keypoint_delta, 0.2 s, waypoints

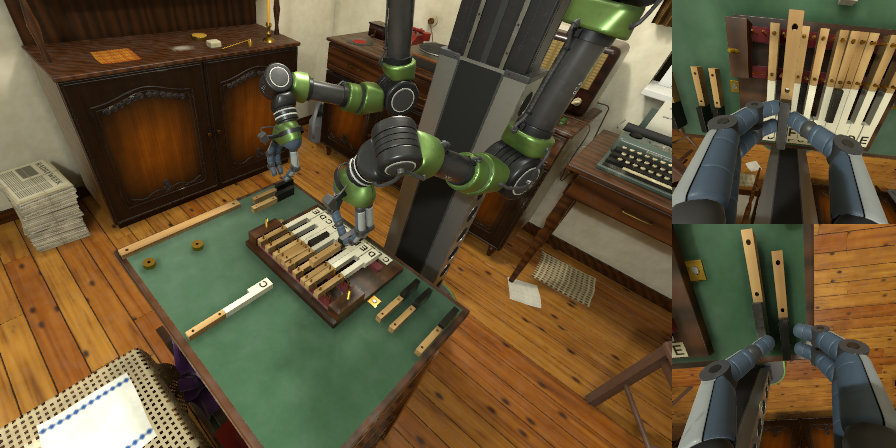R -89 557 824, -11 99 -11, -71 0 71, 21, tips 0 -19 145, 12 19 146, -12 18 146. L 78 494 529, 0 100 -8, -71 6 70, 6, tips 0 12 143, 12 -12 146, -12 -12 146. Base. Camera 1397, 7 66 75, 99 -11 0

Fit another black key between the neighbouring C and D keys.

R500500500497500503503500496t500500500i500500500m500500500 L461501537506499493497499502t500475485i500523488m500522489 B500500500
